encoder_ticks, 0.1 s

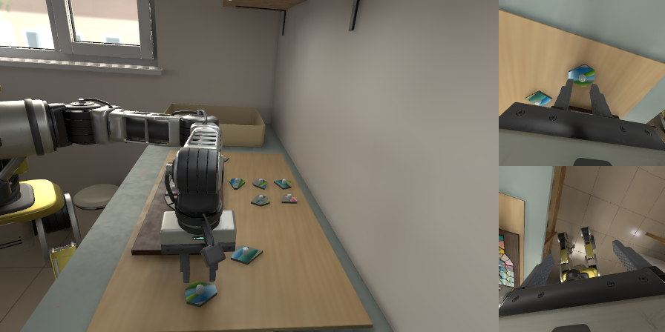R joints 155 29 -111 93 -35 103 -120, 320 -118 331, 0 0 -100, 0 -100 0, 110. L joints 92 46 -85 78 -90 104 4, 501 300 58, -11 6 -99, -48 -88 0, 33. Torso joints 225. Base. Camera 848 118 431, -72 57 -39, 60 80 7
3810,2381,790,3106,1655,3219,678,110,3098,2571,1083,2936,1030,3231,2088,33,225,0,0,2048

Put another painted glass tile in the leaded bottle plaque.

3810,2381,790,3105,1655,3219,678,110,3093,2573,1083,2938,1028,3227,2089,33,225,0,0,2048
